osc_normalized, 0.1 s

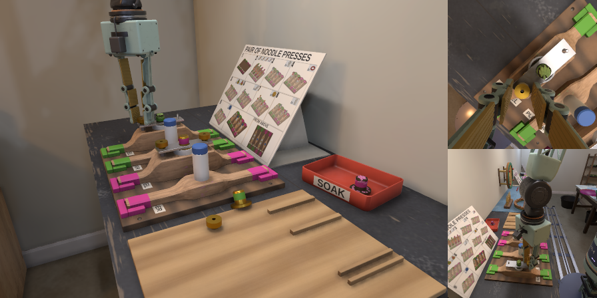R 548 177 98, 0 0 -100, 63 -78 0, 35. Camera 398 -697 329, 38 85 -37, 90 -42 -3

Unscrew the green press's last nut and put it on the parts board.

[0.000, 0.000, 0.000, 0.000, 0.000, -0.243, 0.60]
